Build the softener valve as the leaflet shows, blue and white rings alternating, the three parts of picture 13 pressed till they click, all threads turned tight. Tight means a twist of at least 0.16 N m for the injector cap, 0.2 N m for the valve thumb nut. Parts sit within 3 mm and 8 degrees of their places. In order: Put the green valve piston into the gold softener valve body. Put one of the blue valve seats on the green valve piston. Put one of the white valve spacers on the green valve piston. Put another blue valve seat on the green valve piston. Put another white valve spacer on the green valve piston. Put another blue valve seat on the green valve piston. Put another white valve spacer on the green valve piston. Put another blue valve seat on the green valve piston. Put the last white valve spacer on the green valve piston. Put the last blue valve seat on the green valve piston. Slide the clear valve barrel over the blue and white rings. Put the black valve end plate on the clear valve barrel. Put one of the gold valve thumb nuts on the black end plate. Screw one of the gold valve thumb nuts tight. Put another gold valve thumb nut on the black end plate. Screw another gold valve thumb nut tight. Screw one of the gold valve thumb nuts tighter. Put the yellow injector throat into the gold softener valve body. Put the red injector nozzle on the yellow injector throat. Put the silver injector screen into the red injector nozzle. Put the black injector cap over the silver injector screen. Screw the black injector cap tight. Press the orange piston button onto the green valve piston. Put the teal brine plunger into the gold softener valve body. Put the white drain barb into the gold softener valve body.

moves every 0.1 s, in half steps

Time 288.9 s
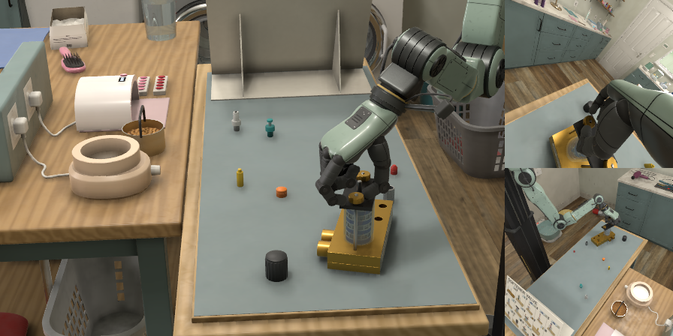C526 R536663556500600500409500459016t523531629i523581631m508552589r487548580e604638640

R500500500498466500500
R498500501500480500500t499500500
Rt499500499
hold
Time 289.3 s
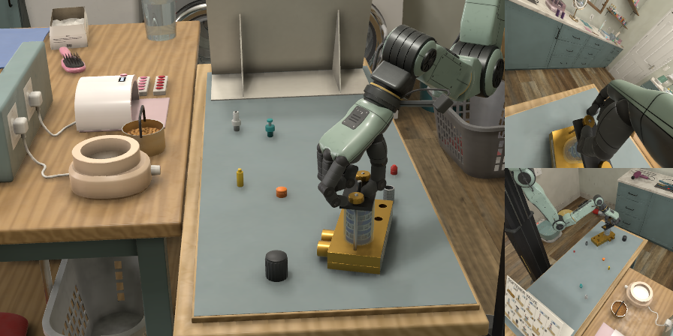C526 R535663556500600500415500448017t522531629i523581631m508552589r487548580e603638642

R500500500498500500500
hold
Rt500501500
Rt500502500i500498500
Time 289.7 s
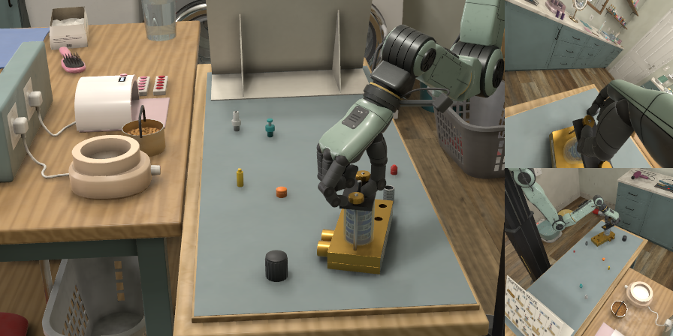C526 R535663556500600499415500448016t522531628i523581631m508552589r487548580e603638642

R500500498500504500500t500505500i500495500
R500500498500508500500t501500500i500495500
R498500500500508500500t501499500i501495500
R498500500500506500500t501499500i501495500
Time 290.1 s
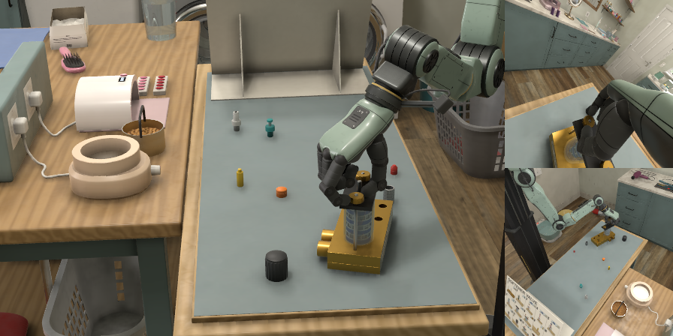C526 R535663556500600499412500452013t522531629i524575631m508552589r487548580e603638642

R500500500500504500500i501495500
R500500498500506500500i500495500
R500500500502510500500t500504499i500497498
R502500500502518500500t501511497i502491495m500500497r500500497
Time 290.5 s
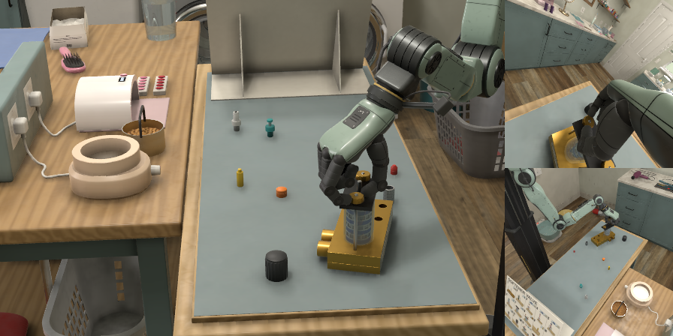C526 R535663556500600500409500458011t522533629i524572631m508552589r487548580e603638641

R502500500500528500500t502517493i503486491m500500496r500500496
R500500500500534500500t502517492i503483490
R500502500500538500500m500500496r500500497
R500500502500536500500m500500496r500500497
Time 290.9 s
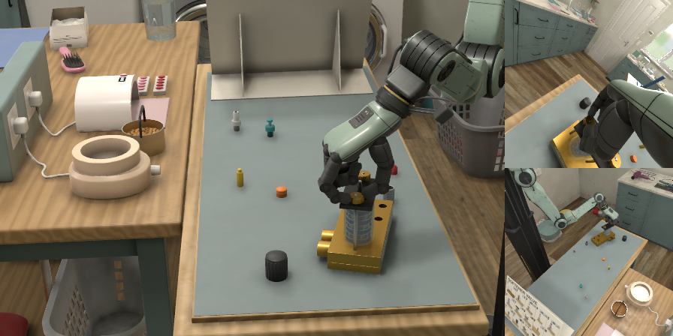C526 R536663556500600499401500483009t520535629i524573631m508552584r487549575e604637637

R500500502502522500500t505516492m500500496r500500497
Rm500500496r500501497
Rm500500496r500501497
hold
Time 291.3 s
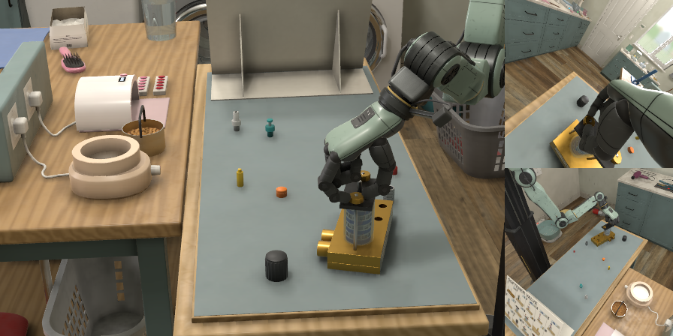C526 R536663556500600500401500489009t520535629i524573631m508553579r487549571e604636635

R498502500500504500500m500501497r500501497
R500502502498516500500
R500502502498530500500
R501502502500538498500m500501499r500502499
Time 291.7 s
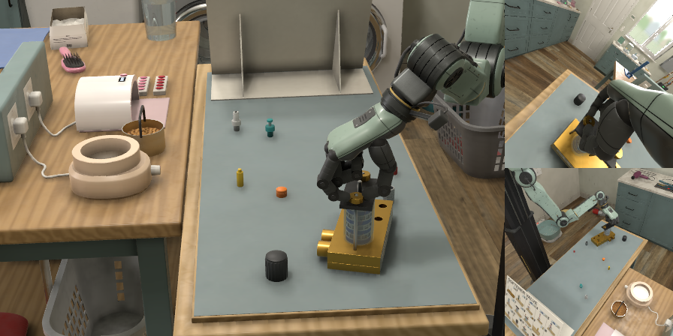C526 R536663557500600499400500504009t520535629i524573631m508554576r487550568e603635633

R501502502502536500500
R501502502502522500500
R500502502500508500500
hold
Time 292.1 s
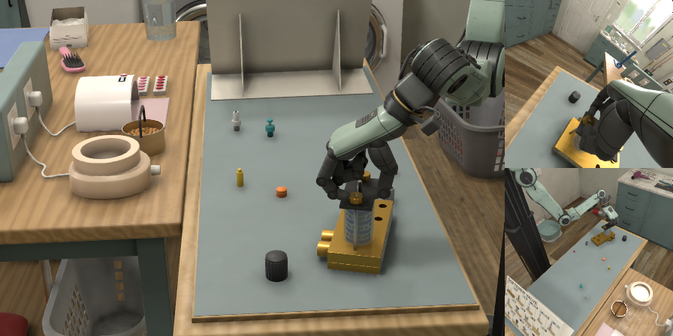C526 R536663557499600500402499518009t520535629i524573631m508554575r487552568e602633629

hold
R500502500500518498500
R500502498500534498500
R502502499500538500500
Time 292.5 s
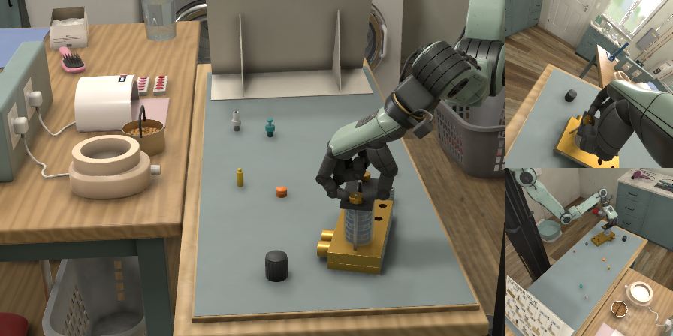C526 R536663557500600500406500533009t519535629i524573631m508554575r487552568e601632626

R502502499500536500500
R502502500500522500500t507515492
hold
hold
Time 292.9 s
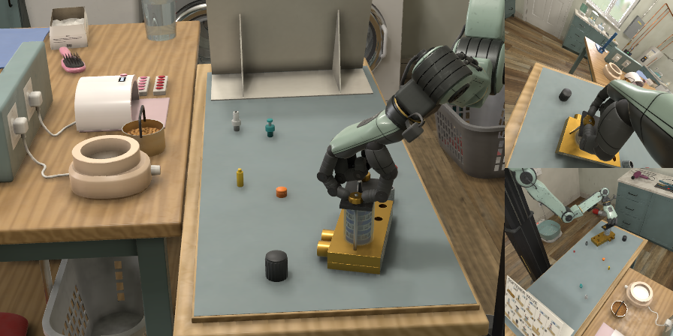C526 R536663557499600500411500545009t520536629i524573631m508554575r487552568e600629622

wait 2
Rt505513495i502485492
Rt502506498i501493497
Rt500499500i501500500
Ri501500500
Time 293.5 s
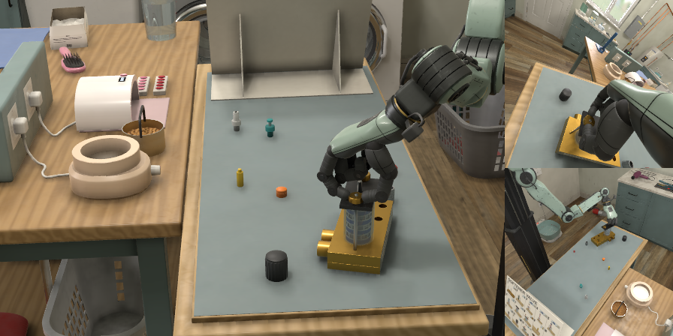C526 R536663557500600500411500545011t520535629i525575632m508554575r487552568e600629622

Rt500499500i500501500
Rt500499500
Rt500497500i499502500
Rt501493501i499506499m500499503r500499502
Rt502495500i499507499m500498508r500497507
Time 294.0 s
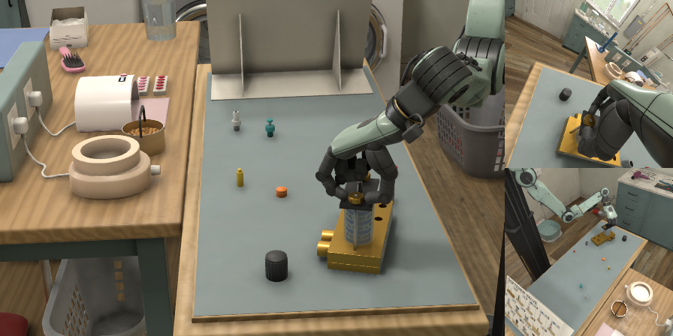C526 R536663557500600500411500546018t521529629i524579631m508554577r487551569e600629622

Rt501499500i499504499m500498509r500497508
Rt501502499m500499508r500498508
Rt501503500i500499500m500500506
Rr500500503
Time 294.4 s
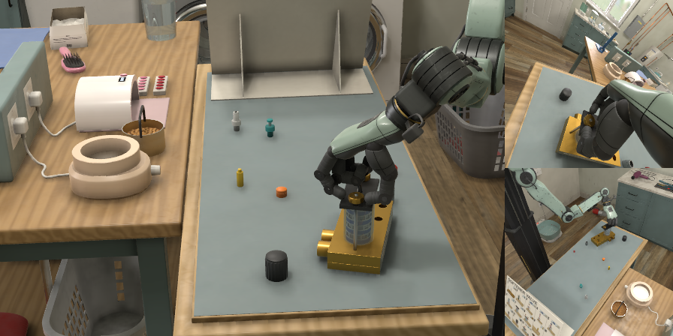C526 R536663557500600500411500546017t522531629i523582631m508552588r487548578e600629622

hold
Rm500500501r500500501
hold
R498500500500488500500
R498500500500472500500
